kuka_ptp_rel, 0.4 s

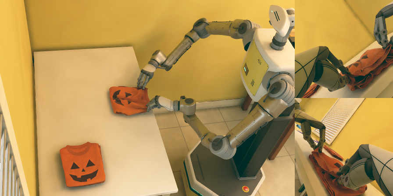R joints 25 57 -60 87 15 25 37, 632 -238 821, 41 53 -74, 45 59 67, 0, tips 17 42 135, 26 55 136, 6 54 136, -11 51 131. L joints 36 20 -79 87 -47 -62 102, 615 -73 821, 65 -17 -74, -72 18 -67, 0, tips 18 -47 133, 27 -59 137, 5 -43 131, -11 -51 132. Torso joints 755. Base. Camera 1003 1271 2365, -18 -66 -72, -98 14 12

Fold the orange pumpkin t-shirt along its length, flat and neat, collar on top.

R: PTP_REL {A1 -4.19, A2 -0.60, A3 4.96, A4 2.49, A5 0.81, A6 -1.54, A7 -2.32}
L: PTP_REL {A1 0.08, A2 -0.30, A3 0.04, A4 -0.46, A5 -1.31, A6 -0.14, A7 0.54}
